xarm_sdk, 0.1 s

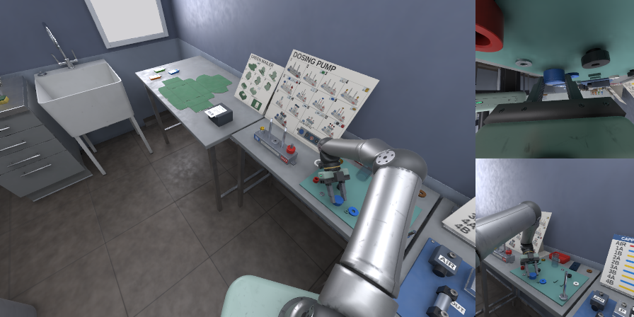R 512 -134 26, -71 -35 -62, 44 -90 0, 41. Base. Camera 10 169 729, 65 17 -74, 25 -97 0
arm.set_servo_cartesian([512.1, -134.4, 26.3, 179.7, 52.0, 26.0])
arm.set_gripper_position(316)
base.move(0.0, 0.0, 0.0)

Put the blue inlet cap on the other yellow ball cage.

arm.set_servo_cartesian([517.2, -125.9, 50.3, 179.7, 52.0, 26.5])
arm.set_gripper_position(283)
base.move(-0.1, 0.0, 0.0)
